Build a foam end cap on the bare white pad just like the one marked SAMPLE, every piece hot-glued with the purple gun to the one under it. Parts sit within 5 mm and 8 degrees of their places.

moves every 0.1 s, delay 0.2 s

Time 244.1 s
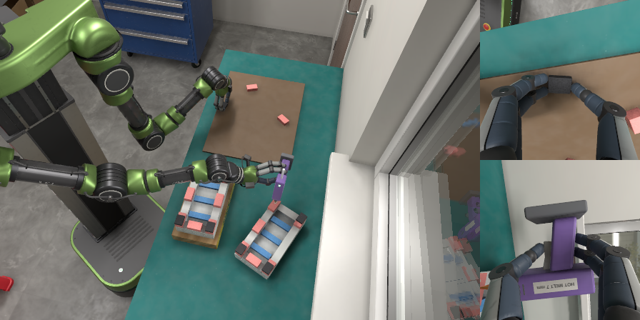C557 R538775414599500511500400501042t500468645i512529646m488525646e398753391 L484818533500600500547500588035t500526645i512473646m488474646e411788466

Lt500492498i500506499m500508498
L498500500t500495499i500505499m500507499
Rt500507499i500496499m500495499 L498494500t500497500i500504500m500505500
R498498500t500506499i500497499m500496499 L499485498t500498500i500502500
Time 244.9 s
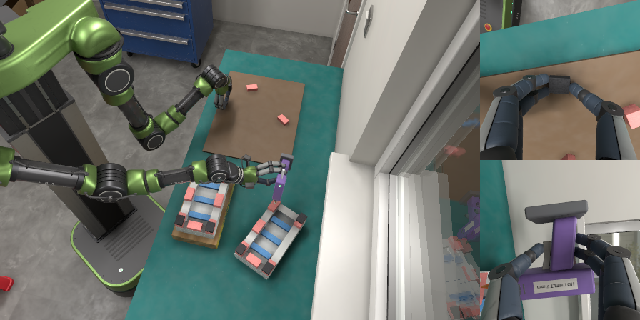C557 R538775414599500511500400501044t500467645i512530646m488526646e398753391 L484814532500600500547500588029t500522645i512475646m488477647e411788466

R494471483t500505499 L526485431500505500500i500499501m500499500
R492475470 L527490429500505500500t500499500m500501500
R489483460500499500500 L528493428499506500500t500498500i500501500
R488488455i500498500m500498500 L527494428499506500500m500502500
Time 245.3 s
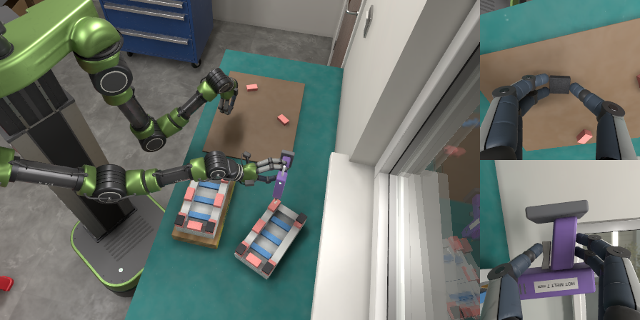C557 R538768412599500511500400500046t500465645i512530647m488527647e397754390 L490805516500600501550499586031t500524645i512475646m488477646e413788464

R488491454 L528495428499506500500
R488494454 L527496428499505500500
R488495454 L528496428499505500500t500499500
R488497454 L528497428499504500500
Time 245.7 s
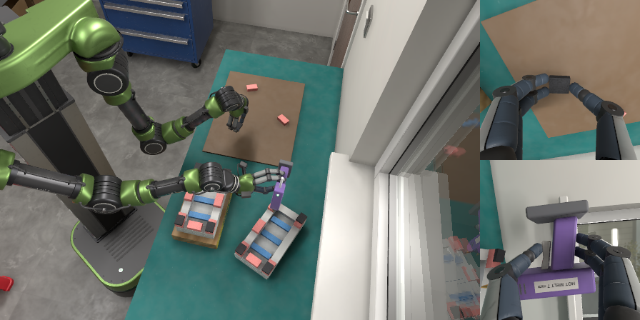C557 R534762397599501512501400500047t500465645i512531647m488527647e394759383 L502802487500600501557499582030t500523645i512475646m488477646e417788460

R488497453 L528497428499504499500m500501500
R487498453 L527497428499503499500t500500499
R487497453 L527497428
R487499454 L527497428t500501500i500499500
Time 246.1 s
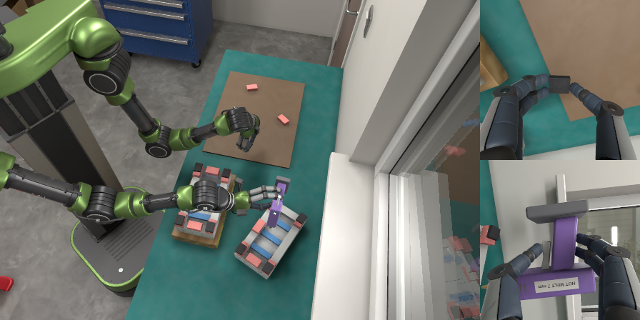C557 R531762380599501512501400500047t500465645i512531647m488527647e391762376 L512801462500600501561499579030t500523645i512475646m488477646e425786455

R488499454m500497499 L527498428t500500501
R488500454 L527498428t500498500i500501500m500502500
R488500454 L527498428500499500500
R488502454500501499500 L527498429i500501500
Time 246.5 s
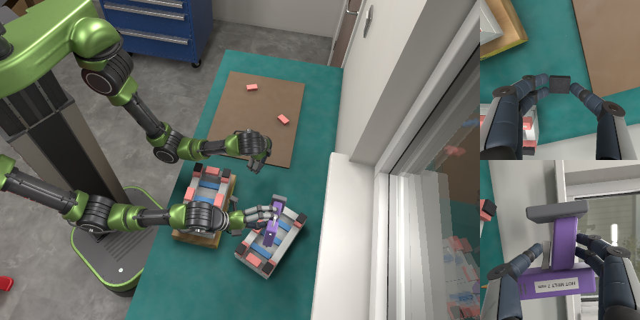C557 R527761366599501512501400500047t500465645i512531647m488527647e388764368 L521801439500600501562499578031t500524645i512475646m488477647e436781446

R488505457 L525499434499498500500t500499500
R489508462 L521501444499497499500
R492510474 L513504464m500501499
R495509487 L505506483
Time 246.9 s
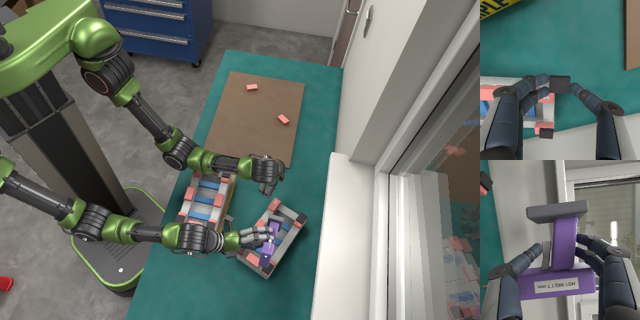C557 R524762349599500511500400500047t500465645i512531647m488527647e386765362 L531801414500600501562499579030t500523645i512475646m488477647e448772433

R497506496
L498501501t500499500m500501500
hold
hold
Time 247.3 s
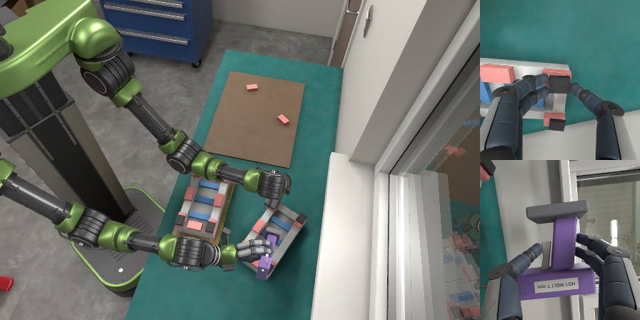C557 R522766340599500511500400500047t500465645i512531647m488527647e384766359 L536803401500600501560499580031t500523645i512475646m488477646e452768428

L499499500
hold
L499501501500501500500
L499502501
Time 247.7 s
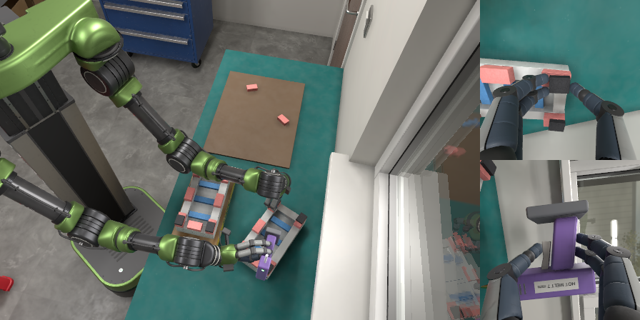C557 R521767340599500511500400500047t500465645i512531647m488527647e384766359 L536803402501600500560499580031t500523646i512475646m488477647e452768429

L499505501
L499506500
hold
hold
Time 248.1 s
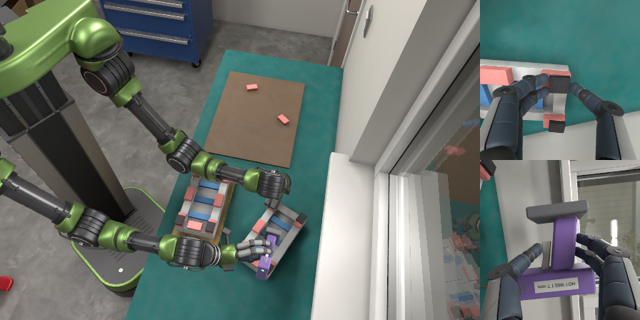C557 R521766341599500511500400500047t500465645i512531647m488527647e384766359 L536804402500600500560499580031t500523646i512475646m488477647e452769429

Li500499500
hold
hold
R491492493 Lt500500499
R482485484500499500500 Lt500501500i500501500m500501500
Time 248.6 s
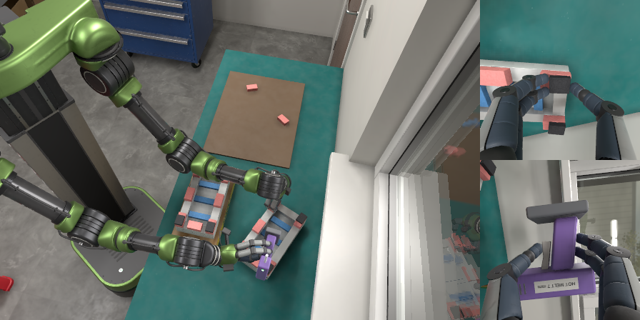C557 R521766341599500511500400500047t500465645i512531647m488527647e384766359 L536805402500600500560500580031t500523646i512475646m488477646e452769429

R468484469 Lt500502500i500499500m500498500
R457487457500498500500 Lt500503500i500497500m500497500
R449493450 L498499500t500504500i500495500m500495500
R446494448500498500500 L498496500t500507500i500491500m500491500
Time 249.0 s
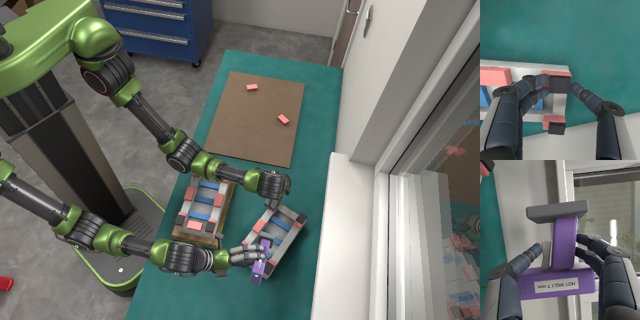C557 R515763334599500512500400500047t500465645i512531647m488527647e382767357 L536805402500600500560500580032t500525645i512475646m488477646e452769429

R445497448 L498492501t500506500i500491501m500491501
R445497448 L499488501i500495500
R445498447 L499486501i500501500m500499500
R445499447 L499485500
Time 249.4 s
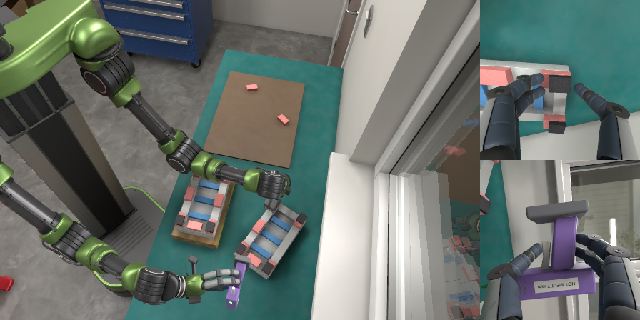C557 R496761315599500514500400500047t500465645i512531647m488527647e372772350 L536804402500600500560500580047t500532645i512467646m488468647e452769429

R445500447 L498482500m500501500
R446501448 L497480502500499500500
R446502448 L495481507500497500500
R447502449 L492484512500494500500
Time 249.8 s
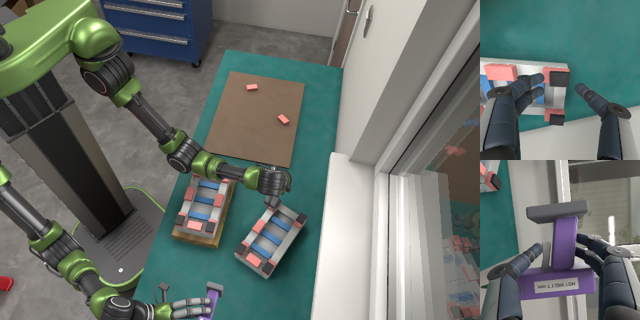C557 R477761297599500514500400500047t500465645i512531647m488527647e363775344 L536799402500600500560499580047t500532645i512468646m488468647e453768428

R449506452499501500500 L489490515499492500500
R455509458 L489494515499492500500
R468513470500501500500 L491499512500494501500
R482514483 L494501508500496501500
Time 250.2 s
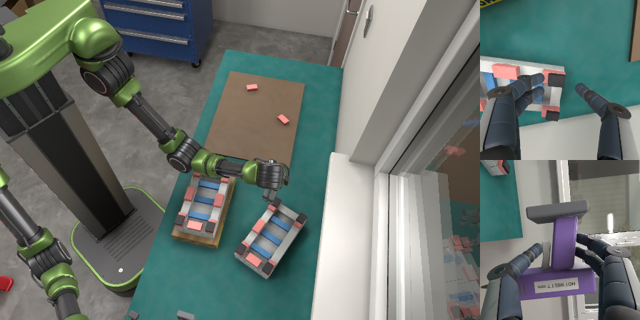C557 R459763279599500513500400500047t500465645i512531647m488527647e356775337 L534794406501600500554500584047t500532645i512468646m488468647e452768429

R493511494 L497502505
L499501503500499500500
hold
hold
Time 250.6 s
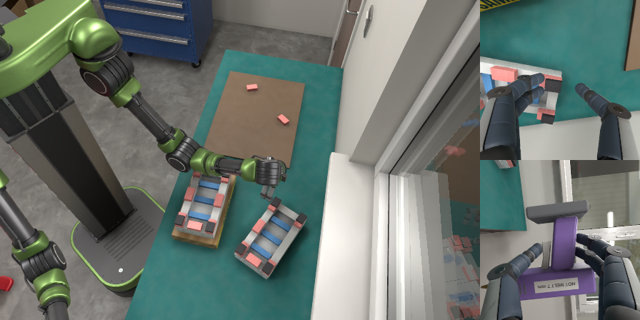C557 R453768272599500513500400500047t500465645i512531647m488527647e352775335 L532794408500600500550500586047t500532645i512468646m488468647e451769431

hold
L499499500
hold
R500499501
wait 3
B500500501
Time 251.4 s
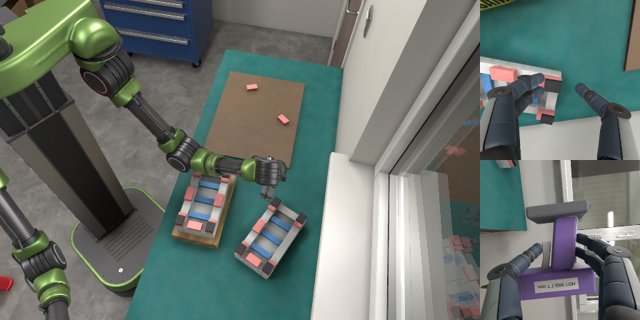C557 R453768273599500513500400500047t500465645i512531647m488527647e352775335 L532794408500600500550500586047t500532645i512468646m488468647e451770431

B500502507
B500506517
B500510530
B500514542
B500518553
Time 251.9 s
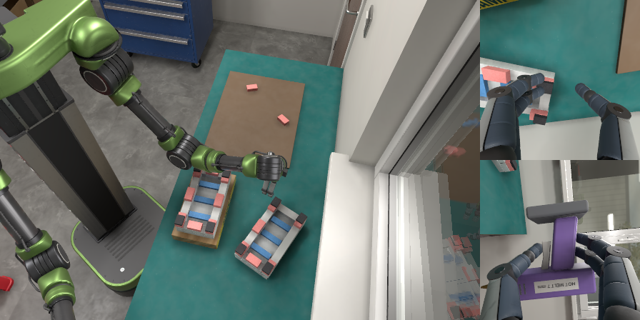C557 R459768277599500516500400500047t500465645i512531647m488527647e355775336 L533794415500600500547500588047t500532645i512468646m488468647e452770434

B499521562
B499523570
B499525575
B499526577
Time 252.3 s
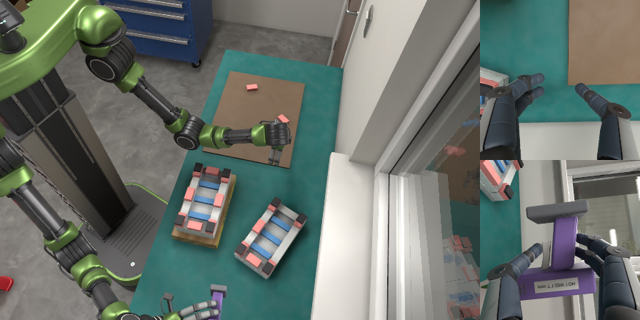C557 R488768303595500532500400500047t500465645i512531647m488527647e374775343 L539794452500600500532500595047t500532645i512468646m488468647e455770455

B498526578
B499525577
B499524573
B499522567
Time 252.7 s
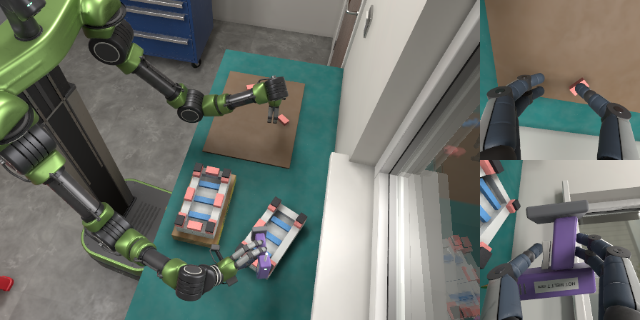C557 R520768348585500553500400500047t500465645i512531647m488527647e399775360 L536795504500600500510500600047t500532645i512468646m488468647e454770487

B499520559
B500516550
B500513539
B500509527
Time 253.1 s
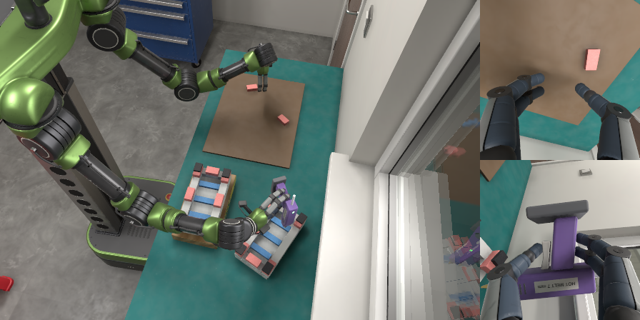C557 R538768389573500568500400500047t500465645i512531647m488527647e418775379 L524795546500600499491501600047t500533645i512468646m488468647e446770514

B500505514
hold
R498499498
hold
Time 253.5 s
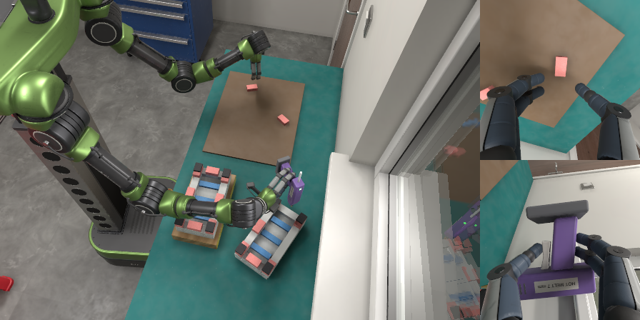C557 R543768405569500573500400500047t500465645i512531647m488527647e425775389 L518795560500600499484501599047t500533645i512468646m488468647e441770526

hold
hold
L498514501
L497529500t500496500i500502500m500503500
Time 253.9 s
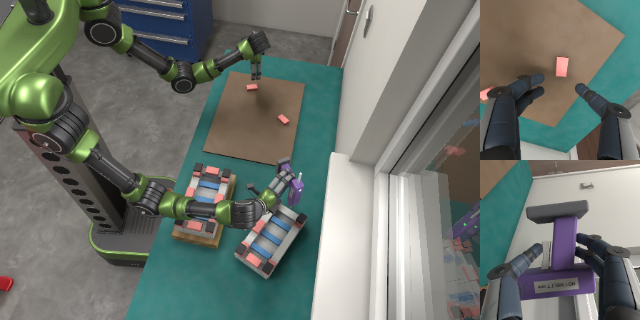C557 R543768404569500573500400500047t500465645i512531647m488527647e425775389 L518794559500600500484500599047t500533645i512468646m488468647e441770526

L495544500500499500500t500498500i500503500
L495548500t500497500i500502500
L496543501t500499500
L498533500
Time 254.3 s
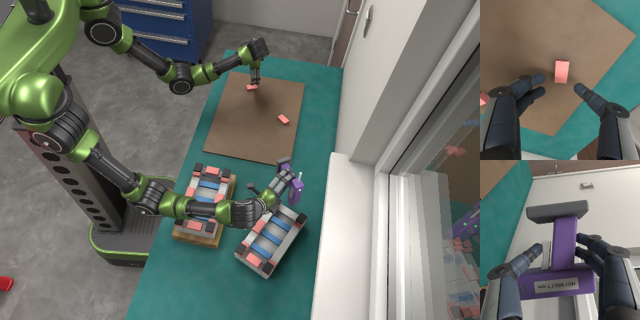C557 R543768404569500573500400500047t500465645i512531647m488527647e425775389 L517805559500600500483500599043t500530645i512470646m488470647e439771525

L499522500
L499514500t500501500
L499507500
hold
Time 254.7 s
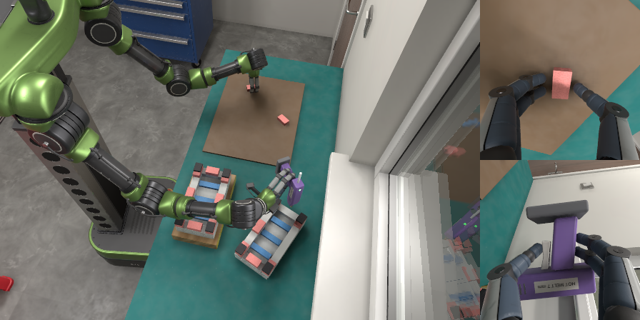C557 R543768404569500573500400500047t500465645i512531647m488527647e425775389 L517817559500600500483500599042t500530645i512470646m488471647e436773525

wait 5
L498499501
hold
hold
hold
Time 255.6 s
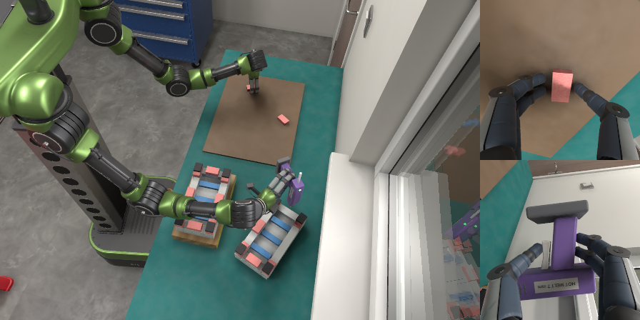C557 R543768404569500573500400500047t500465645i512531647m488527647e425775389 L517818560500600500483500599043t500530645i512470646m488471647e436774525

R500513500t500507499i500496498m500496499 L499499499t500496500i500504500m500504500
R500527501500499500500t500510498i500493498m500494499 Lt500490500i500511500m500505500
R500533501t500513498i500491498m500492499 L499499498t500495500m500505500
R499527501 Lt500495500i500504500m500505500
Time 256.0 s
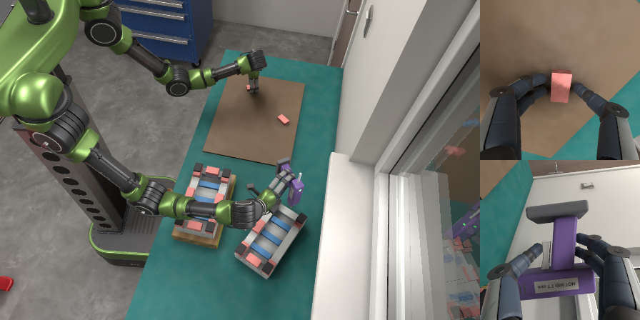C557 R543769404569500573500400500047t500465645i512531647m488527647e425775389 L517818560500600500483500599041t500530645i512471646m488472647e435774525

R496516502 Lt500497500i500503500m500505500
R494507504m500493498 L499499500t500498500i500501500m500501500
R492501505 Lt500495498i500505499m500503499
R493499505 Lt500491497i500507498m500506498
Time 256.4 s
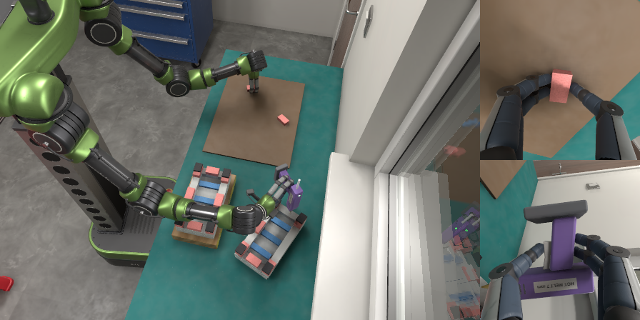C557 R543779405568500573500400500042t500468645i512529646m488525647e424776389 L517818559500600500483500599027t500523646i512479646m488478647e435774524

R494498503 Lt500491497i500508498
Li500508498m500507498
R498499500
R499499500
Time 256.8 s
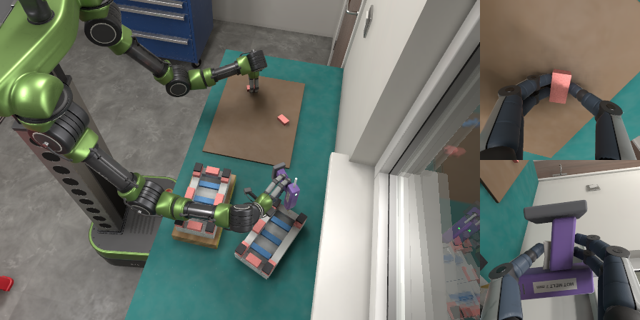C557 R541780406568500573500400500042t500468645i512528646m488525646e421777390 L517818559500600500483500599022t500519644i512481646m488479646e435774524

R499499500500500499500 Lm500504499
Lt500495499i500505499
Li500504499m500503500
Rt500509498i500495499m500495499 L499498500t500498500i500503499m500502500
Rt500507498i500496499m500496499 L499493500m500501500
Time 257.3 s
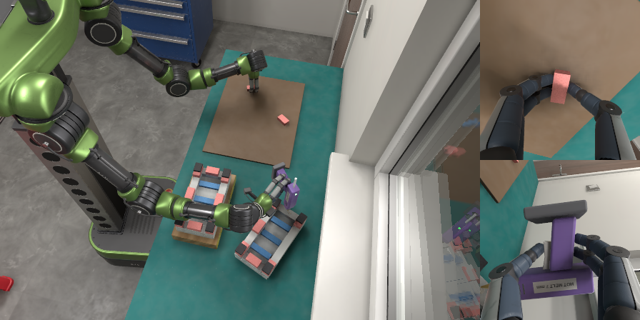C557 R541780406568500573500400500042t500468645i512528646m488525646e421778390 L517818559500600500483500599019t500518644i512483646m488481646e435774525

R499498500t500506499i500497500m500497500 L500484499m500502499
R499493500t500505500i500498500m500498500 L504469497
R499485501i500498500 L510456491500502500500m500501500
R498473508t500505499m500498499 L524457480500506500500
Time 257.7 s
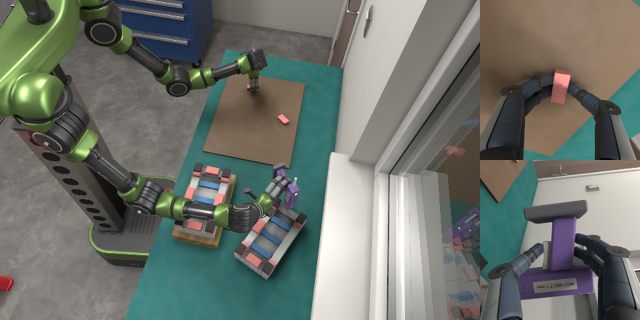C557 R541780406568500573500400500044t500467645i512529646m488525647e421778390 L517816559500600500483500599019t500519645i512483646m488481646e436774525

R496464519i500498499 L538467468500509500500t500498500
R494468537 L548480461500510500500i500502500
R492478551 L551487458500511500500
R491489558i500498500 L549493460500510500500
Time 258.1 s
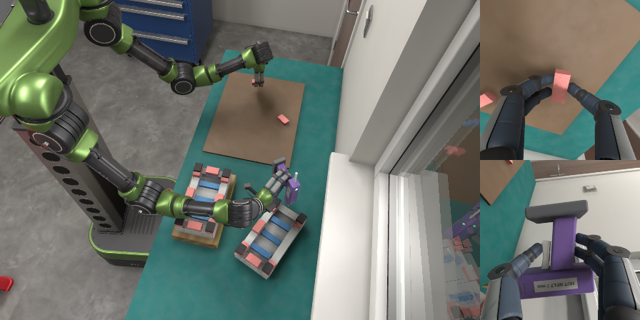C557 R540772409568500573500400500046t500465646i512530647m488527647e422777391 L524803553500600500489500599020t500519645i512483646m488481646e443768523

R491493555 L545495463500509500500
R493496542 L533497472500507499500t500499500
R495497528 L522497480m500501500
R497498514 L510498490499502499500i500501500m500499500
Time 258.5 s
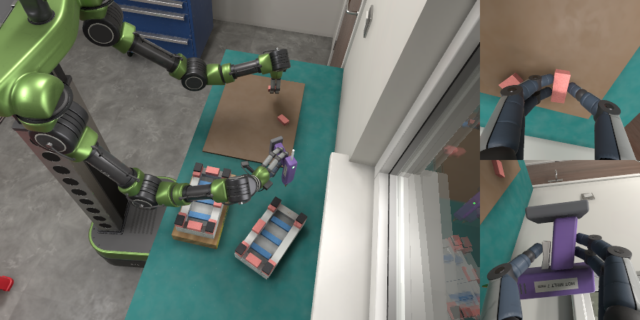C557 R538767428568500573500400500047t500465645i512531647m488527647e420779398 L542800539499600500501500600020t500519645i512483647m488481646e457756517

L504498496t500499500
R498499501
Lm500501500
Lm500501500
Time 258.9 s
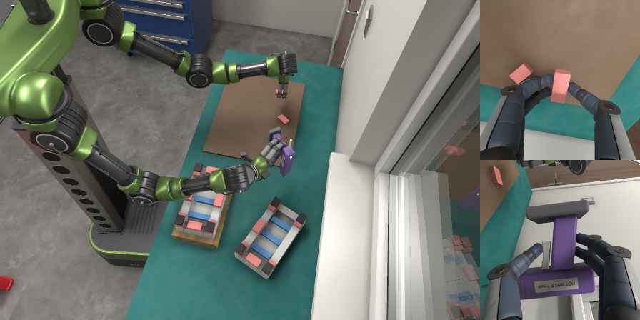C557 R537766435568500573500400500047t500465645i512531647m488527647e418780400 L548799534500600500505500600021t500519646i512483647m488480647e461751515

Rt500505500 Lt500499500
B500496493
B500488479
Rt500506499m500498500 Lt500499499 B499479464
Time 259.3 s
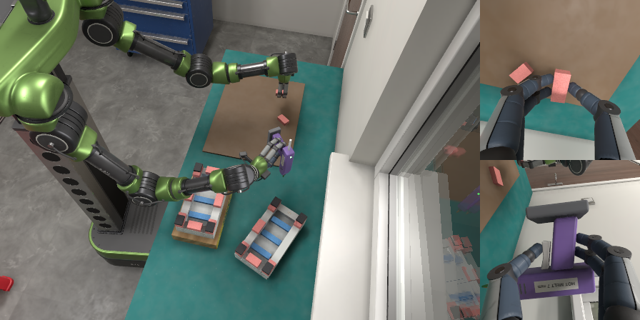C557 R537766435568500573500400500047t500465646i512531647m488527647e418780400 L549799534500600499505501600021t500520646i512483647m488480647e461751515

B499472451
B498466441
L498498498501500500500 B498462432
R498498501 B498459428
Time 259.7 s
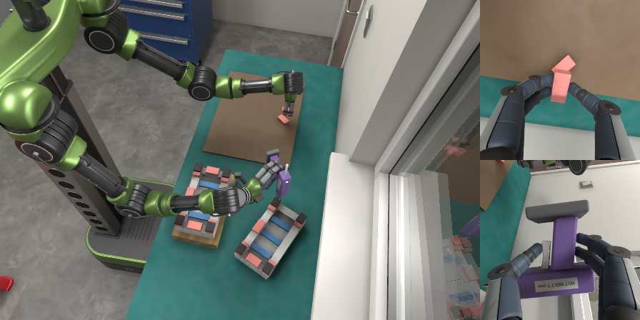C557 R532766405576500565500400500048t500465646i512531647m488528647e411780387 L555799502500600499517501599022t500520646i512483647m488480647e465751498

Lt500498500 B497458426
B497459428
B497463433
B498468441
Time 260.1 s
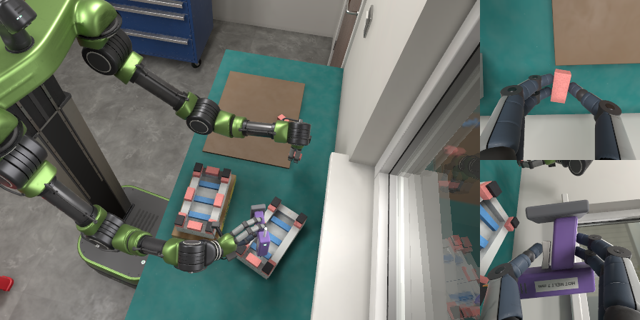C557 R513766353588500547500400500047t500465646i512531647m488528647e393780362 L557800443499600500537500593022t500520646i512482647m488480647e468751459

B499473452
B500480466
B500489481
Lt500499500
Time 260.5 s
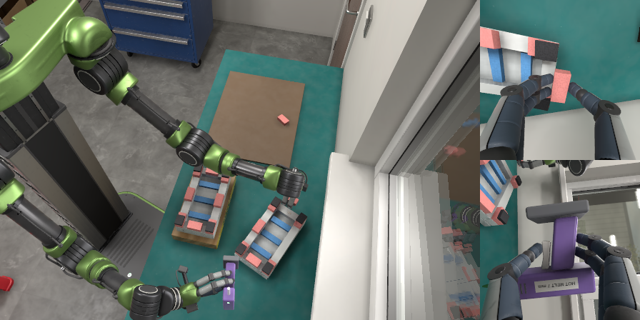C557 R491766316595500532500400500047t500465646i512531647m488528647e372780344 L549799398500600500552500586022t500520646i512482647m488480647e464751426

hold
hold
L498499500t500499499
hold
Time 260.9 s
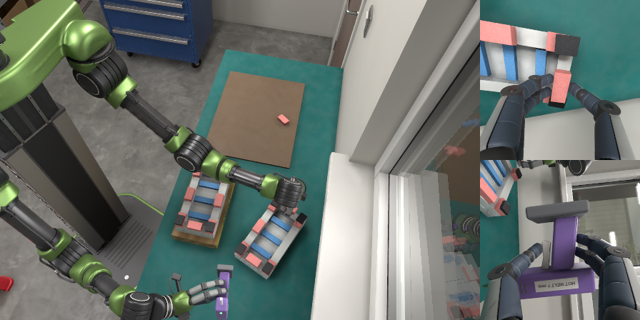C557 R489766313595500530500400500047t500465646i512531647m488528647e368780341 L548799393500600500553500585022t500520646i512482647m488480647e462750420

hold
hold
Lt500498500
Lt500497499i500502499
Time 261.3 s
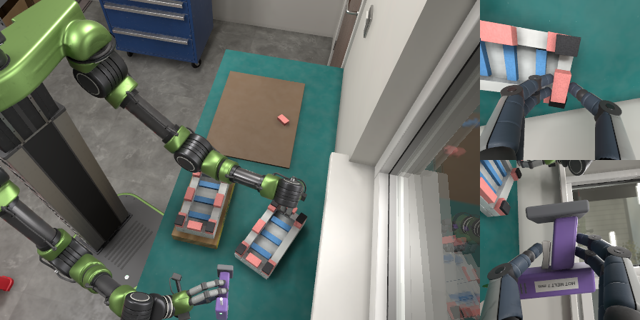C557 R489766312595500530500400500047t500465646i512531647m488528647e368780341 L547799393500600500553500585022t500520645i512482647m488480647e462751420

hold
hold
Lt500498500m500502500
L499504502i500503499m500502499
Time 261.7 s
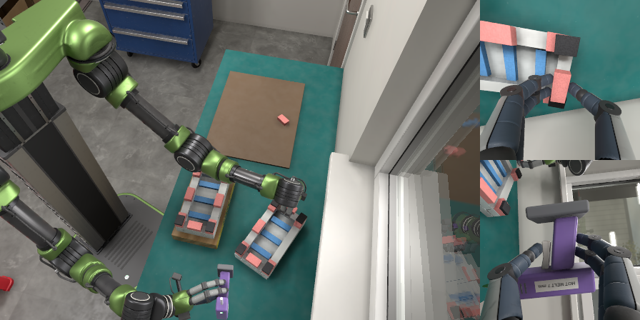C557 R489766312595500530500400500047t500465646i512531647m488528647e368780341 L548799393500600500553500585021t500519645i512482647m488480647e462751420

L499514505
L499521507
L499521505500499499500m500501500
L499516502i500502499m500500501
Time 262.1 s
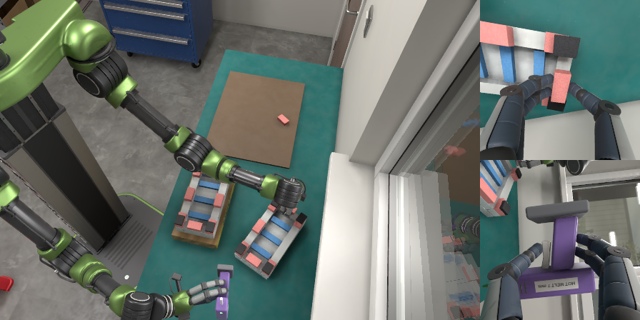C557 R489766312595500530500400500047t500465646i512531647m488528647e368780341 L548802394499600500553500585021t500520646i512483646m488481646e462751420

L498512501t500499500i500501500
L498509500
L498506501m500501499
Rm500496499 L499504501
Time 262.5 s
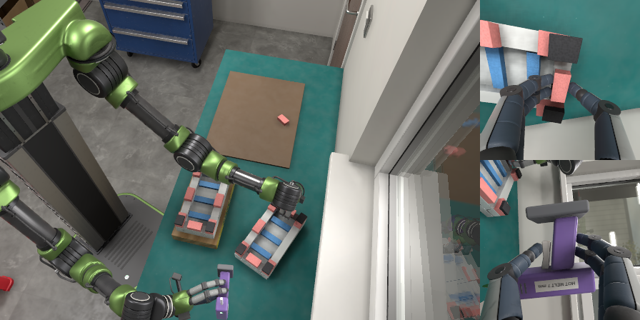C557 R489766312595500530500400500047t500465646i512531647m488528647e369780341 L548808395500600500553500585021t500520646i512483646m488480647e462752421

Lm500500499
hold
hold
R502493504
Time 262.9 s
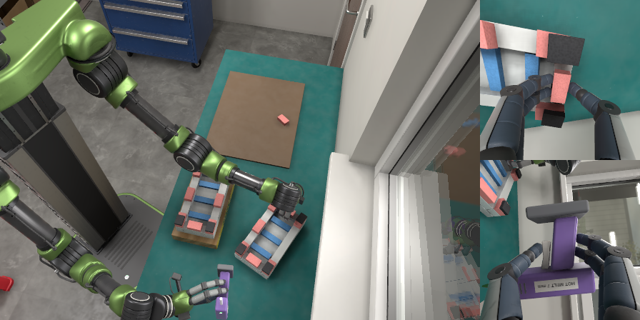C557 R489766312595500530500400500047t500465646i512531647m488527647e368780341 L548810395500600500553500585022t500520646i512482647m488480646e462752421

R506488509 Lt500499500i500501500
R513486518500499500500 Lt500501500i500499500m500499500
R520488525500498500500 L499498501t500502500i500498500m500498500
R525491530 L499492501t500504500i500496500m500496500
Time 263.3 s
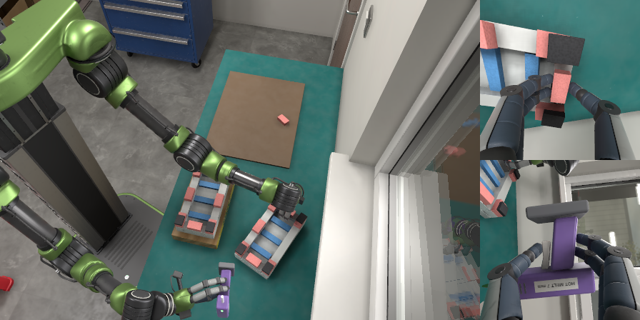C557 R490765313595500530500400500047t500465646i512531647m488527647e369780341 L548810395500600500553500585022t500520646i512482647m488480646e462752421

R527494533500498500500 L499484502t500505500i500495500m500495500
R526496534 L499474512499497499500t500511500i500489500m500489500
R526496534 L499470526499493499500t500517499i500482499m500482500
R526498533500499500500 L499475546500487498500t500515499m500486500
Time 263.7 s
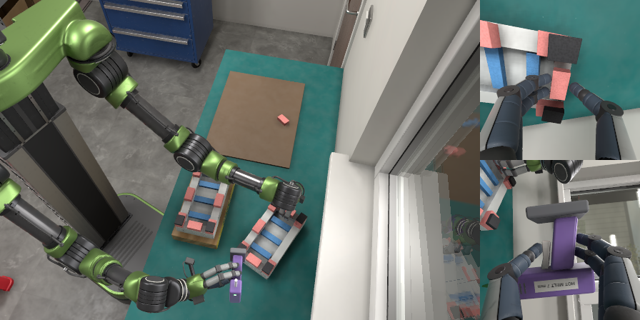C557 R499762324595500533500400500047t500465646i512531647m488527647e374778343 L548807395500600500553500585031t500525646i512478647m488476646e462752421

R526498534 L500483561500482497500
R527498533 L500492571500479497500i500495500
R526499533500499500500 L501496574500478497500
R526499533 L500498574500477497500
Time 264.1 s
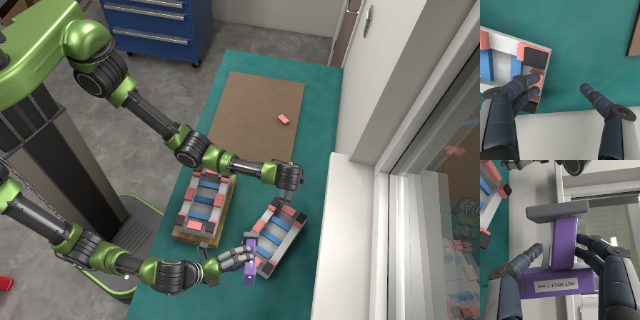C557 R508761335594500534500400500047t500465646i512531647m488527647e380776346 L548799408503600500541499591062t500540645i512462646m488461646e461757427

R526500533 L500498574501477496500
R526500533 L500498573501477496500
R526500532 L500499573501477496500
R526501533 L500500573501477497500
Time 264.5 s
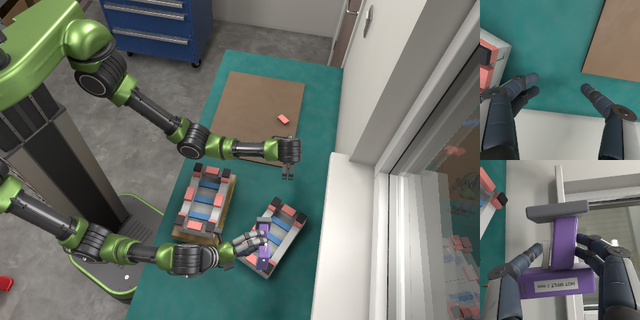C557 R519761348594500534500400500047t500465646i512531647m488527647e386773349 L549799438508600501511498599064t500541645i512460646m488460646e460761439

R526502533 L500501573501477496500
R525502533 L500501574501477496500
R525503532 L500502573501477496500
R525505532 L500503573501477496500
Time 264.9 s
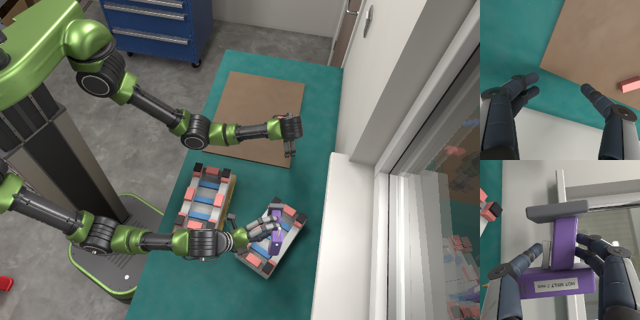C557 R529763360594500535500400500047t500465646i512531647m488527647e393768354 L550799464512599504482498598064t500541645i512460646m488460646e461762450

R525507531 L500504573501477496500
R523513530 L500507573501478496500
R520518526 L501511570501479496500
R513523518 L500523557501483497500
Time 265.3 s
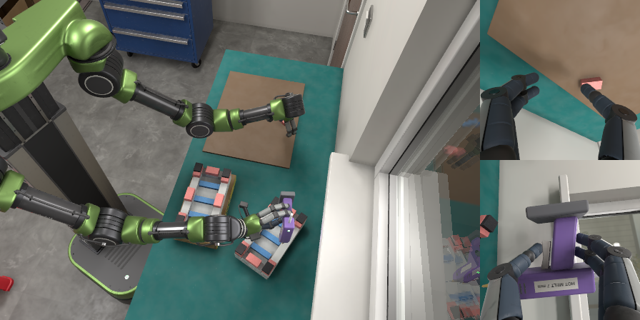C557 R538765370594500535500400500047t500465646i512531647m488527647e400763358 L550801487514599508459499591064t500541645i512460646m488460646e464759461

R506525509 L499531542501487497500
R500520502 L498528523
R498512500 L497518509
R498504499 L498507501
